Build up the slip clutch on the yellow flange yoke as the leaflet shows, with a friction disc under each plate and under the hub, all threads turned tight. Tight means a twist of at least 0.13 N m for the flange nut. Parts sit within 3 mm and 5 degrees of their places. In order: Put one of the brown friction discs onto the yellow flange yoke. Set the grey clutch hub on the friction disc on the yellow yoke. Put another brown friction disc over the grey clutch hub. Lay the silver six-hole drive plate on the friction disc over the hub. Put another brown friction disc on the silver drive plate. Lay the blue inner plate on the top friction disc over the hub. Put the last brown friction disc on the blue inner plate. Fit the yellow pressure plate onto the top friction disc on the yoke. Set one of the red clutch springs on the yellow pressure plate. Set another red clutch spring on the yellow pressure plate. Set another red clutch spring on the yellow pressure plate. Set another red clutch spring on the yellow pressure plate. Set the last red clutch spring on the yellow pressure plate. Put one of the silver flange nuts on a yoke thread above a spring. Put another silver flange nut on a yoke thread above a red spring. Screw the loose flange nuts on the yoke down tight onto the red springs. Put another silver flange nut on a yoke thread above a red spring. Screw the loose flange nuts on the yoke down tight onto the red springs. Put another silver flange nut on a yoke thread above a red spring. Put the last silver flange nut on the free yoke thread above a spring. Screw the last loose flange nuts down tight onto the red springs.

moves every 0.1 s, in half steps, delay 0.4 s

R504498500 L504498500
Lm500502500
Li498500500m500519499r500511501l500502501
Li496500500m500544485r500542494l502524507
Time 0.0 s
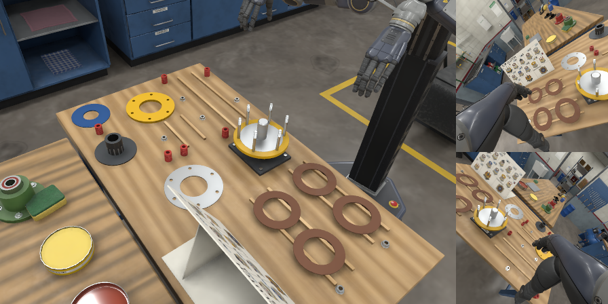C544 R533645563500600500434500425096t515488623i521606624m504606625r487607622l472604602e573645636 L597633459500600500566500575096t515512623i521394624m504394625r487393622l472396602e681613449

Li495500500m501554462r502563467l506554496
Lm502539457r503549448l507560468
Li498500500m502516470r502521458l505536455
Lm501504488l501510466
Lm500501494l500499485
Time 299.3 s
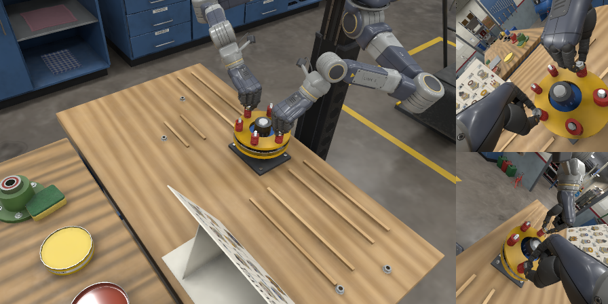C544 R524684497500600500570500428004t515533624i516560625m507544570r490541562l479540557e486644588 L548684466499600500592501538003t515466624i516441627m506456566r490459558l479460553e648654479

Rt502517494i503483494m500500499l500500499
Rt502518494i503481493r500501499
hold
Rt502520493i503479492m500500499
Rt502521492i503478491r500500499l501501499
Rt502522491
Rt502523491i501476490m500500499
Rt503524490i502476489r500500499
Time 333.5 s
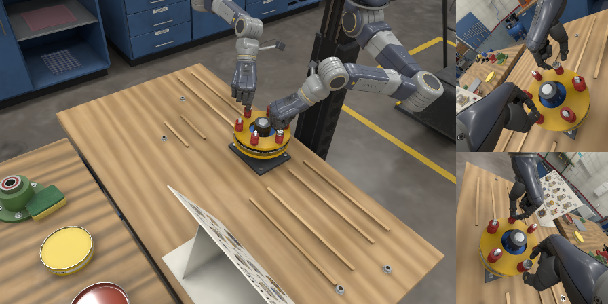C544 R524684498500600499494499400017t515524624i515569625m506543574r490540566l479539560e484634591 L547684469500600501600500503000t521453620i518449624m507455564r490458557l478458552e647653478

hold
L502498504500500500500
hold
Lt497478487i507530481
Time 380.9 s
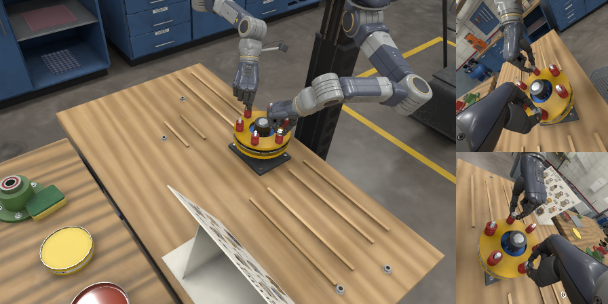C544 R525684497500600499488499401002t509535623i516559625m507545563r490543556l478542551e484633590 L547684466500600500581500441002t521465624i516440625m507455562r490457555l478458551e636652473

R502498502500500500500
hold
R502498504
hold
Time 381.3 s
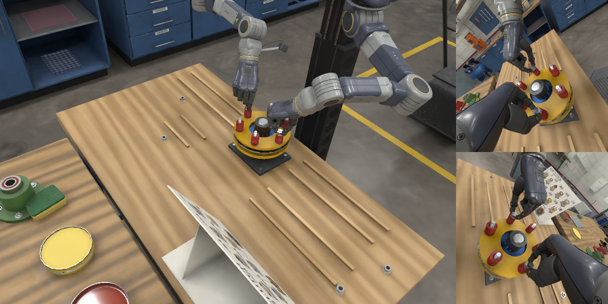C544 R525684497500600500488500401002t510535624i516559625m507545563r490543556l478542551e484633590 L547684466500600500581500441002t520465624i516440625m507455562r490457555l478458551e636652473

Rt515530487i505475489 Lt494464481i508538477
Rt506511497i501491497
Rt500499500i500501500
Rt500498500i500502500
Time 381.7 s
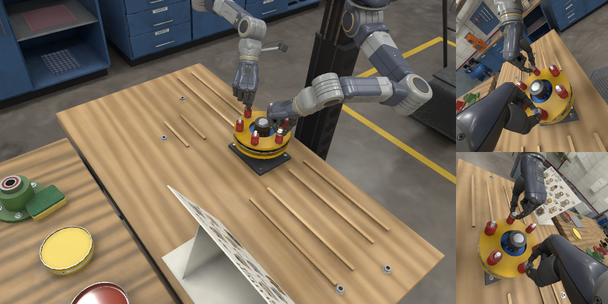C544 R525684497500600499489499401002t511535624i516559625m507545563r490543556l478542551e484633590 L547684466500600500581500442002t519465624i516440625m507455562r490457555l478458551e636652473

Rt500497500i500502500
Rt501497500i500503500
Rt503491500i500509500m500498503r500498504l500499504
Rt504493500i500508500m500497505r500499503l500499503
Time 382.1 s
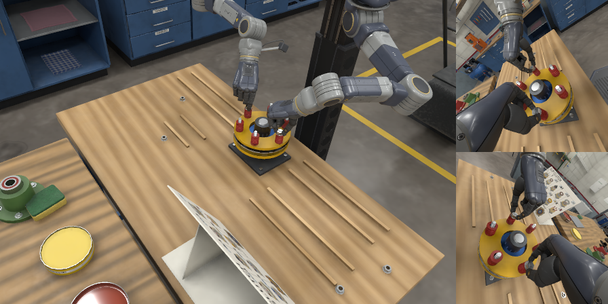C544 R525684497500600500488500401005t510533624i516561625m507545563r490543556l478542551e484633590 L547684466500600500581500442003t518465624i516440625m507455562r490457555l478458551e636652473

Ri499503500m500499509r500498506l501498505
Rt502499500m500500506r500499504l500500503
Rm500501505r500500504l500500503 Lt494464481
R498498502r500500502
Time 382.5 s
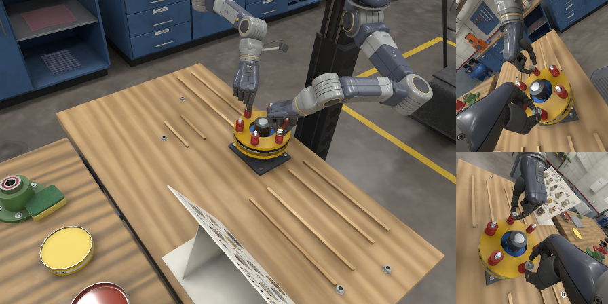C544 R525684497500600500488500401012t511528624i516566625m507544564r490543557l478541552e484633590 L547684466500600500581500442003t518465624i516440625m507455562r490457555l478458551e636652473

R496498502r500500502l501500502
R496498502r500500502
Rr500500502
Rr500499501l500499501
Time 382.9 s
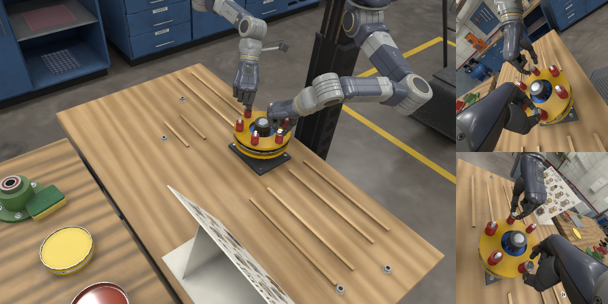C544 R525684497500600500488500401017t515524624i515569625m507543573r490541563l478540557e484633590 L547684466500600500581500442003t517465624i516440625m507455562r490457555l478458551e636652473

Rm500500501
hold
hold
L500498502500500500500
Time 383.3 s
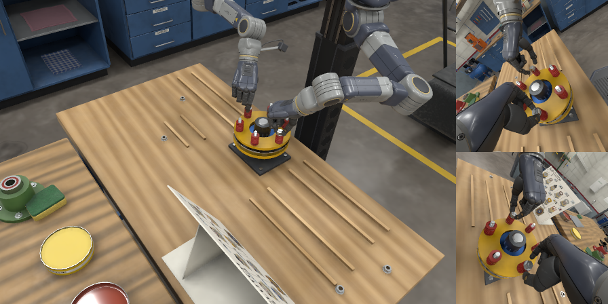C544 R524684497500600500488500401017t515524624i515569625m507543573r490541566l478540559e484633590 L547684466500600500581500442003t516465624i516440625m507455562r490457555l478458551e636652473

hold
hold
hold
Lt497478491i505525489
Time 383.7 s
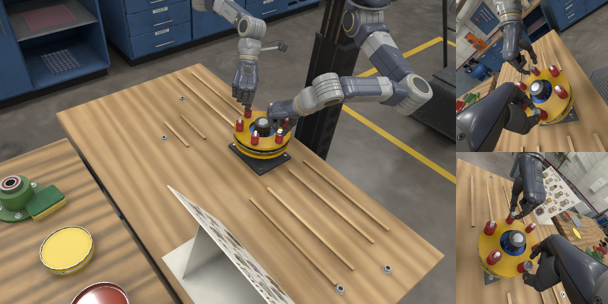C544 R524684497500600500488500401017t515524624i515569625m507543574r490540566l478539559e484633590 L547684466500600500581500442003t516465624i516440625m507455562r490457555l478458551e636652473

Lt500496499i501505499
Lt500501500i500499500
Lt500502500i500498500
Lt499503499i500497499
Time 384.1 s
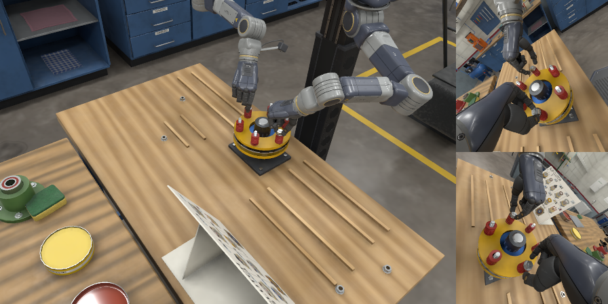C544 R524684497500600500488500401017t515524624i515569625m507543574r490540566l478539559e484633590 L547684466500600501582500442003t515465624i516440625m507455562r490457555l478458551e637652473

Lt499507500i500495500m500500502r500501501l500501501
Lt499508500i499492500r500503503
Li500495500m500502507r500501505l500501504
Lt500502500i500498500m500502508r500501504
